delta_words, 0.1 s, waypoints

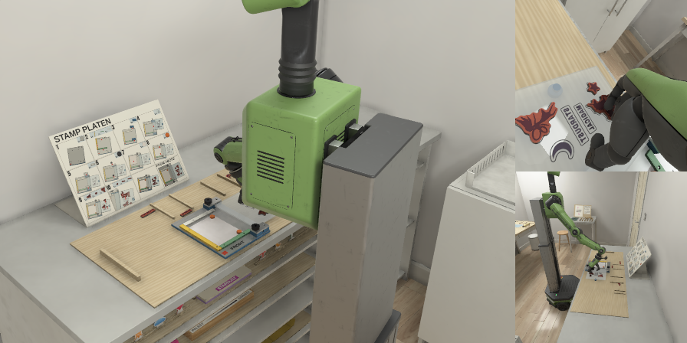R 9 1032 1608, -10 99 4, 97 10 -22, 25, tips 17 19 106, 16 75 108, 6 43 74, -10 40 66. Base. Camera 1067, 1 49 87, 100 -2 0

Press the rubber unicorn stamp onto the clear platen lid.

R right 10 up 29 away 6 tipaway 2 ccw 8 tipright 1 close 16t501511500i501488501m500500500r500501500 B500500499
